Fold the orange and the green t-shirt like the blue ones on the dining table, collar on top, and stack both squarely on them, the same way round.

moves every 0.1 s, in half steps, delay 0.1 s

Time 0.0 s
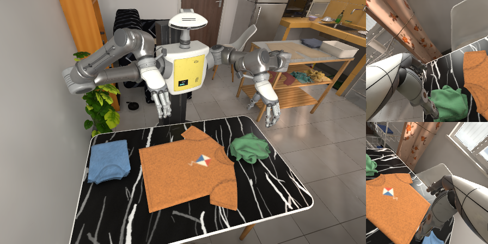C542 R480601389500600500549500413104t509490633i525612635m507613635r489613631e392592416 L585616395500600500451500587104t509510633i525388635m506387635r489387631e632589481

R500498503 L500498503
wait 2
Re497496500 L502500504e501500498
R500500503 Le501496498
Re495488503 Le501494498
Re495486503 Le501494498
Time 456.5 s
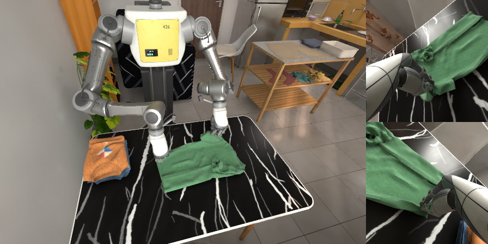C542 R480668378490595531529533410000t518547634i527556636m502552634r488550631e394620415 L545656407493597522471476593000t517456635i527445636m507446636r489449632e571642493

R501500493506502502500t506543473 L509494466509500502500t507454472
R501498493506500502500t506543473 L508496468509500502500t507454472
R499498494506500502500t506543473 L508496471509500502500t507454472
R501498493507500501500t506543473 L510498469509500502500t507454472
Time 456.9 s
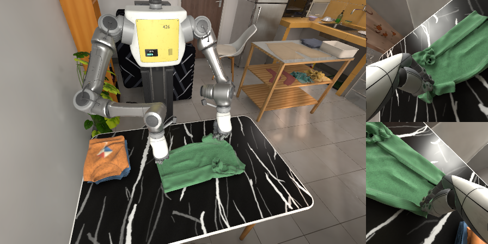C542 R480668376488593536528538412000t518548634i527556636m502552634r488550631e395619414 L547656400491595530472469591000t517456635i527445636m507447636r489449632e571638484

R502502494507500501500t506543473 L510504469509500505500t507454472
R502504491507500504500t506543473 L508510471510500503500t507454472
R500504490507500504500t506543473 L508512471510500503500t507455473
R502502491507500501500t506543473 L507514472510500503500t507455473
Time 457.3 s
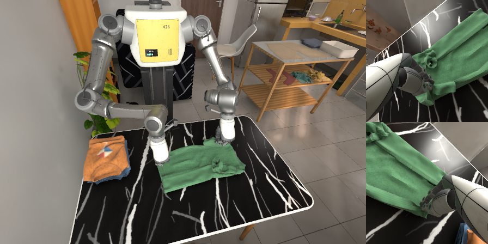C542 R481669374487590541527543414000t518548634i527556636m502552634r488550631e398617412 L549657393488592538473460588000t518455635i527445636m507447636r489449632e570635476

R502504491507500501500t506543473 L507516475509500502500t507455473
R502504491506500502500t506543473 L506518477509500502500t507455473
R502504491506500502500t506543473 L505522478507500504500t507455473
R501504493506500502500t506543473 L506524479506500502500t507455473
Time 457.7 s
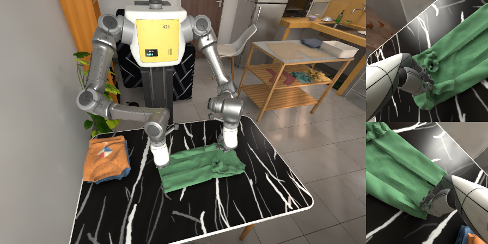C542 R481671372486587546526548417000t518548634i527556636m502552634r488550631e401616411 L550661388486588545474453584000t518455635i527445636m507447636r489449632e569632470

R501504493506500502500t506543473 L505526481507500501500t507455473
R501506493506500502500t506543473 L504522483506500502500t507455473
Rt506543473 L503514490503498503500t507455473
Rt506543473 Lt507455473
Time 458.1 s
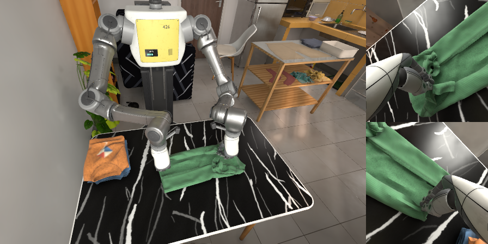C542 R482672371484585551526553419000t518548634i527556636m502552634r488550631e404615410 L552667384484585550475447581000t518455635i527445636m507447636r489449632e567629465

R499496502500500500500t506543473 L499498502t507455473
Rt506543473 Lt506455473
Rt506543473 Lt506455473
Rt506543473 Lt506455473
R500498497t506543473 L501500496t506455473
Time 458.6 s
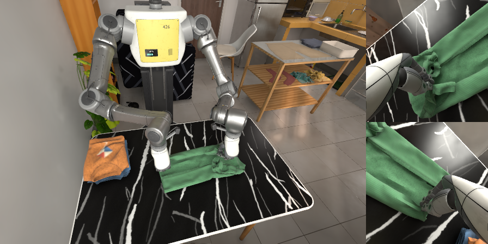C542 R482672371484585551526553419000t518548634i527556636m502552634r488550631e405615410 L552667383484585550474448581000t518455635i527445636m507447636r489449632e567629464

R501500493t506543473 L503500490501502498500t506455473
R502500491502500501500t506543473 L505502488t506455473
R500500490t506543473 L505502488t506455473
R501498493t506543473 L503502487502500501500t506455473
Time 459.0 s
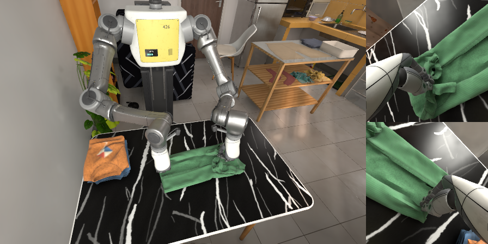C542 R482672369484585551526553419000t518548634i527556636m502552634r488550631e406614409 L552668382485585551475447581000t518455635i527445636m507447636r489449632e566628463

R501498493500502500500t506543473 L503502487t506455473
R500498490t506543473 L505502488t506455473
R500498490t506543473 L505502488t506455473
R501498496500500500500t506543473 L504500493t506455473
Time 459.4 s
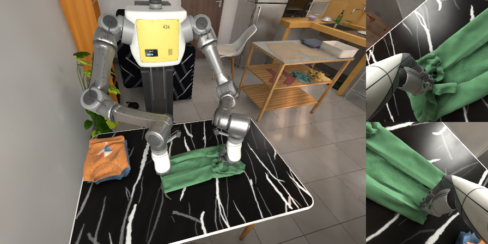C542 R482672367484584552525554420000t518548634i527556636m502552634r488550631e408613408 L554669378484584552475446580000t518455635i527445636m507447636r489449632e565626460

R500498500t506543473 Lt506455473
Rt506543473 Lt506455473
Rt506543473 Lt506455473
Rt506543473 Lt506455473
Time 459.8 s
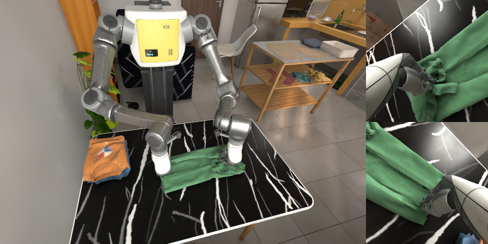C542 R483672366484584552525554420000t518548634i527556636m502552634r488550631e409613408 L554669377484584552475446581000t518455635i527445636m507447636r489449632e565625459

R499500502t506543473 L500498497t506455473
R499502502t506543473 L501500496t506455473
R499502502498500499500t506543473 L502500494t506455473
R497500500t506543473 L502500494498498499500t506455473
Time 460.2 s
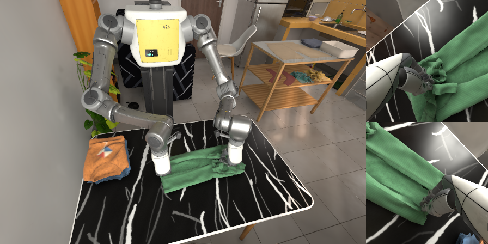C542 R483673366484584552525554420000t518548634i527556636m502552634r488550631e409613408 L554669376484584552475446580000t518455635i527445636m507447636r489449632e565625458

Rt506543473 Lt506455473
Rt506543473 Lt506455473
Rt506543473 L499498502t506455473
Rt506543473 Lt506455473
Rt506543473 Lt506455473
Rt506543473 Lt506455473
Rt504534481i493478490m503493496r500505501 L499498502t505464480i493522489m499510494r500497500
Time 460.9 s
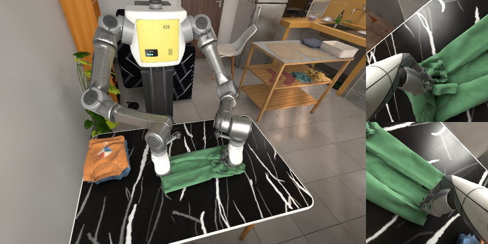C542 R482673366484584551525554420000t518548634i527556636m502552634r488550631e408613408 L555670375484585551474447581000t518455635i527445636m507447636r489449632e565624458

Rt500510494i497497498m504505500r500511501 Lt501487493i497505497m499497498r500491500
Rt498488499i498510499m502513501r500518500 Lt498508499i499491499m499486500r500487500
Rt497483500i499513499m502516501r500514500 Lt498513500i500485500m499485500r500491499
Rt497481502i499512498m501513501r500509500 Lt497516501i499487499m500488500r500491500
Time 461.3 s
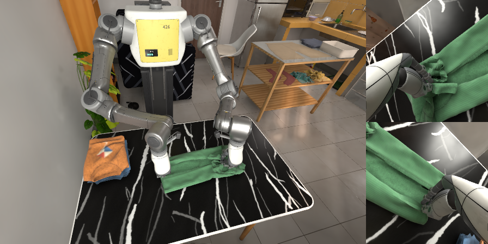C542 R482673366484584551525554420003t517543633i525562636m506562635r488564631e408613408 L555670375484585551474447581002t517457633i526439635m507438635r489438631e565624458

Rt498491501i500506499m501505500 Lt499508501i499494500m500496500
Rt500499500i499500500 Lt500502500i499501500
Ri500498501m500499500 Lt500499500
Rt500501500 Lm500501500
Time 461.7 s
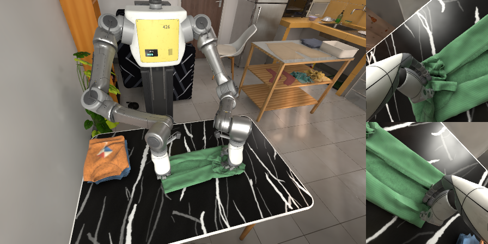C542 R482673366484584551525554420024t515531634i524571635m507571635r488570632e408613408 L555670375484585551474447581021t515468634i525431636m507431635r489431631e565624458

hold
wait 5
R502492494 L500488497
R504486485502498501500 L502480491
R504482483 L503476490
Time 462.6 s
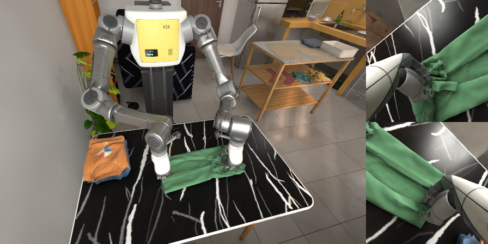C542 R482673365484584552525554420023t515531634i525569636m507570635r488570632e409613408 L555670375484585551474447581020t516468634i525432636m507431635r489431631e565624457

R503482484 L503476490497502500500
R501480486496500499500 L502474491496502499500
R502476488490500497500 L501474493494500498500
R500476490488500495500 L501474493491500498500
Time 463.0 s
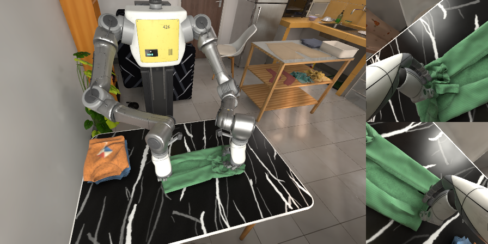C542 R484669361483584551526554420023t515531634i525569636m507570635r488570632e411610406 L556664372485586549475448582020t516468634i525432636m507431635r489431631e565622455

R499478492490500497500 L500474490490500497500e508490496
R502478491490500497500 L500476490493500496500
R502478491490500497500 L502478491493500496500
R498486496493500496500 L501486496
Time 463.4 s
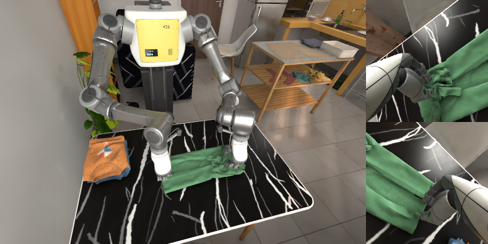C542 R484664358486589544527546415023t515531634i525569636m507570635r488570632e409609406 L556659370487589544474454585020t516468634i525432636m507431635r489431631e567620455

R497494500 L499494502497500500500
hold
hold
R497492510494486498500t500498500i500502500m500502500r500502500 L487492497494512501500t500502500i500498500m500498500r500498500
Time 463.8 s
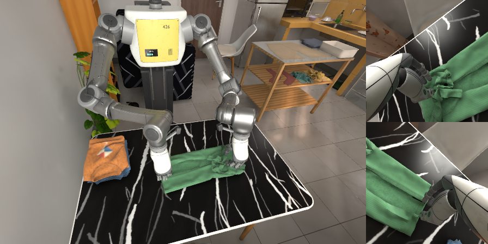C542 R484663357487590541528543414023t515531634i525569636m507570635r488570632e407609406 L556658369487590542473456586020t516468634i525432636m507431635r489431631e567620455

R494486521489474494500i500503500r500503500 L477488494488524498500t500503500i500496500m500496500r500496500
R491484524489468491500e460498501 L472486493486528499500
R489486522491468492500 L472486493484528500500
R491486524491468492500 L472488493484528500500
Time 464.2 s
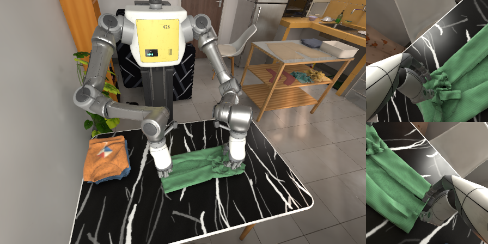C542 R483661360484593533543536417027t515529634i525572636m507572635r488573632e401609406 L553656367493593537486463592026t515470634i525428636m507428635r489428631e568621456

R494486523489468491500 L472488493486528499500
R492484522488468493500 L472488493487528500500
R489486522488468493500 L471488492486530501500
R491488521492468491500 L466490491486530501500
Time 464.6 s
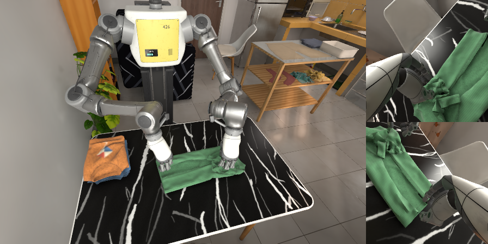C542 R482658364483596520563527427027t515529634i525572636m507572635r488573632e393609408 L547654365501596527506473596027t515471634i525428636m507428635r489427631e569622458

R492492519493468489500 L460492488487530503500
R493496518495468491500 L450494482488530505500
R492500516496468489500 L445496478489532507500
R492500516496468489500 L444498477489534507500
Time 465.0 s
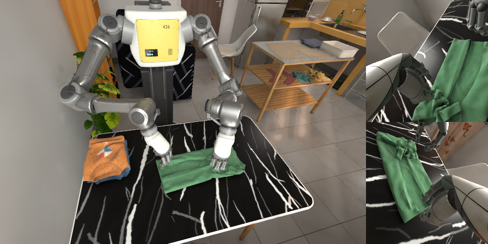C542 R480657367485598511579518441027t515529634i525572636m507572635r488573632e385609409 L540653362504598518526481595027t515471634i525428636m507428635r489427631e568622457

R492502516496468489500 L444498477489532507500
R493502518496468489500 L442498479489532507500
R495500516496468489500 L444498480488532505500
R493500515496468489500 L445496478488532505500
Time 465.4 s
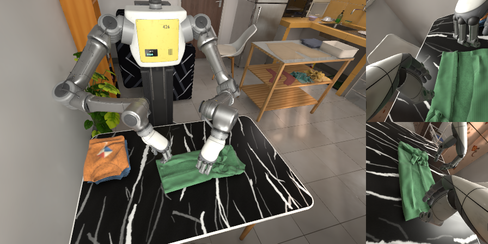C542 R479657371492600504593509465027t515529634i525572636m507572635r488573632e378608411 L526653355503600509552491585027t515471634i525428636m507427635r489427631e564620453

R495500516498468490500 L445498478489532507500
R497504513499470492500 L441508480493530505500
R502508507499474494500 L439516483495528503500
R505512504500478497500 L435524485496524502500
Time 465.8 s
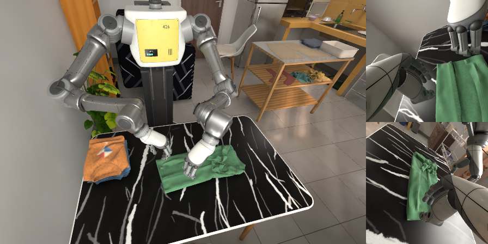C542 R478658373499600500599501488027t515529634i525572636m507572635r488573632e374606412 L514653350501600502571498570027t515471634i525428636m507427635r489427631e558617447

R506512502500480500500 L435528488499522502500
R506514502500480500500 L435530488500522500500
R506518502500482500500 L435530488500520500500
R507532501500488500500 L442540492499514502500
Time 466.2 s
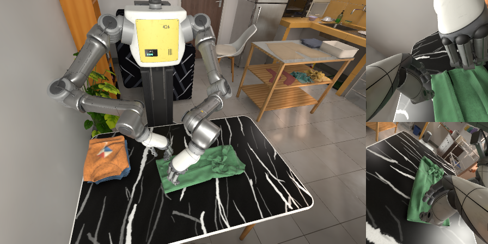C542 R479661373500600500600500505027t515529634i525572636m507572635r488573632e377605410 L499660346500600501583499556027t515471634i525428636m507427635r489427631e548615441

R508544499500494500500 L458548497
R507532501 L479532501497502500500
R503510503 L495510503
hold
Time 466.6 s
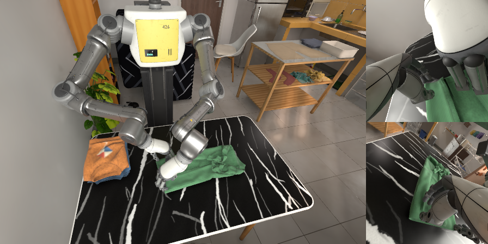C542 R481669373500600500599500511027t515529634i525572636m507572635r488573632e380607410 L489669345500600500586500551027t515471634i525428636m507427635r489427631e539614438

hold
hold
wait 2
L503496503
hold
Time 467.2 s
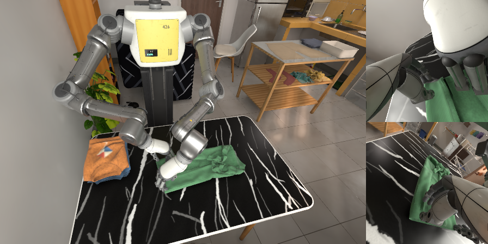C542 R481669373500600500599500511027t515529634i525572636m507572635r488573632e380607410 L490669345500600500586500551027t515471634i525428636m507427635r489427631e539614439

hold
hold
R503506503 L502506507
R503514503 L504514508
R503516503 L504518508
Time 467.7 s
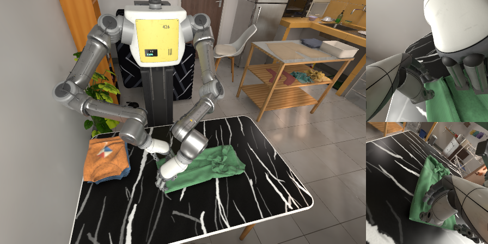C542 R481670373500600500599500511027t515529634i525572636m507572635r488573632e380608410 L490669345500600500586500551027t515471634i525428636m507427635r489427631e539615439

R503516503 L502516507
R503516503500498500500 L504516508
R503516503 L504514508
L503508505
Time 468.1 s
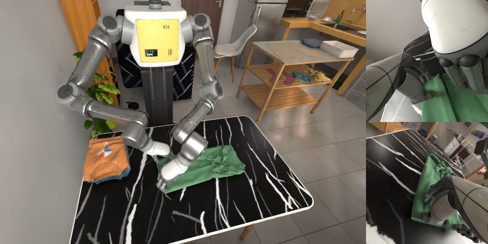C542 R481673373500600500599500511027t515529634i525572636m507572635r488573632e382610411 L490673346500600500586500551027t515471634i525428636m507427635r489427631e539616440

hold
R502498501499500502500 L500498503
R502498501
hold
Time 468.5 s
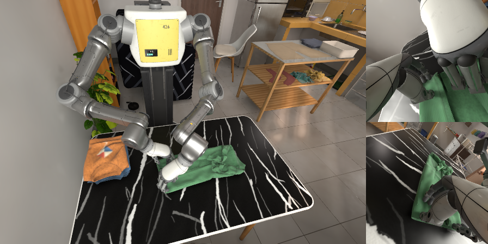C542 R482675373500600500599500511027t515529634i525572636m507572635r488573632e382610411 L491675346500600500586500551027t515471634i525428636m507427635r489427631e539617440

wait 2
L500498503
R500502503 L500500503
L500502503
hold
